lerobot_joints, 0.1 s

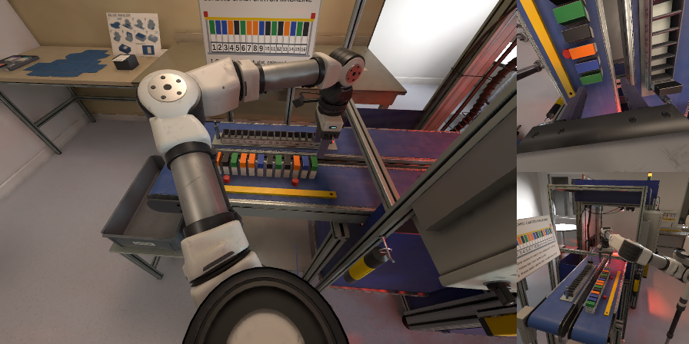R joints -36 112 88 100 67 89 -155, 714 -140 1001, -1 1 -100, 100 1 -1, 62. Torso joints 604. Base. Camera 248 7 1394, 66 5 -75, 8 -100 0
{"j1.pos": -36.2, "j2.pos": 112.2, "j3.pos": 87.9, "j4.pos": 100.1, "j5.pos": 67.3, "j6.pos": 88.9, "j7.pos": -154.7, "grip.pos": 56, "t1.pos": 604.4, "forward.pos": 0.0, "left.pos": 0.0, "turn_left.pos": 0.0}

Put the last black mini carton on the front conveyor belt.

{"j1.pos": -29.2, "j2.pos": 111.6, "j3.pos": 90.5, "j4.pos": 88.0, "j5.pos": 68.1, "j6.pos": 91.0, "j7.pos": -149.6, "grip.pos": 56, "t1.pos": 604.3, "forward.pos": 0.0, "left.pos": 0.0, "turn_left.pos": 0.0}
